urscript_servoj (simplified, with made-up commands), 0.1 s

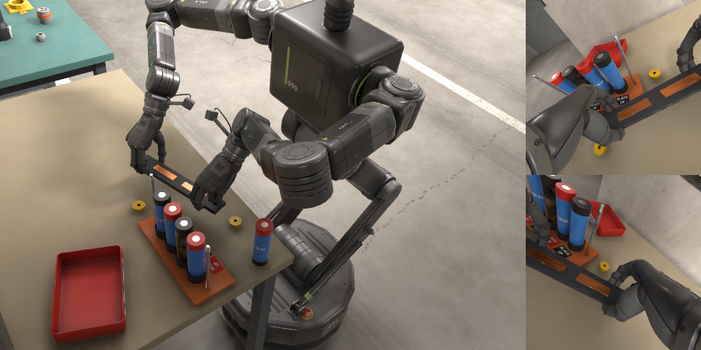R joints 75 65 -91 125 48 -50 60, 420 -184 72, -5 16 -99, 96 28 0, 39, tips 15 19 124, 23 72 125, 7 72 125, -10 43 56, -22 42 51. L joints 95 12 -114 124 44 -89 140, 370 -9 73, 5 -17 -99, -96 -28 0, 39, tips 15 -19 124, 24 -72 126, 6 -72 125, -10 -42 56, -22 -42 51. Torso joints 271. Base. Camera 805 651 925, -49 -52 -69, -78 62 9
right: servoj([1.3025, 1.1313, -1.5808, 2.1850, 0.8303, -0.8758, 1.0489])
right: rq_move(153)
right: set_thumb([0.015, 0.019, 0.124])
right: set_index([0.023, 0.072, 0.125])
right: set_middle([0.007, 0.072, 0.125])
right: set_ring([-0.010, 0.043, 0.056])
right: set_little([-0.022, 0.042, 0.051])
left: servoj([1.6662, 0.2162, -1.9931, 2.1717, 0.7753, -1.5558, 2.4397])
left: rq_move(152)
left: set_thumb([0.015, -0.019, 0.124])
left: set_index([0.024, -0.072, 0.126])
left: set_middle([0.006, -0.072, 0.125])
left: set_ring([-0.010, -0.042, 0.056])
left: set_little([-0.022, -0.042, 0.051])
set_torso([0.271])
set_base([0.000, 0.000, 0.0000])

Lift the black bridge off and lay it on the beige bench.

right: servoj([1.2320, 1.1626, -1.6185, 2.1441, 0.7699, -0.7665, 1.0114])
right: rq_move(191)
right: set_thumb([0.017, 0.040, 0.119])
right: set_index([0.022, 0.062, 0.123])
right: set_middle([0.006, 0.060, 0.122])
right: set_ring([-0.011, 0.043, 0.056])
right: set_little([-0.021, 0.042, 0.052])
left: servoj([1.5397, 0.1420, -2.0019, 2.1066, 0.7030, -1.6252, 2.4898])
left: rq_move(192)
left: set_thumb([0.016, -0.040, 0.119])
left: set_index([0.023, -0.060, 0.123])
left: set_middle([0.006, -0.062, 0.122])
left: set_ring([-0.010, -0.043, 0.056])
left: set_little([-0.021, -0.041, 0.051])
set_base([0.000, 0.000, 0.0001])
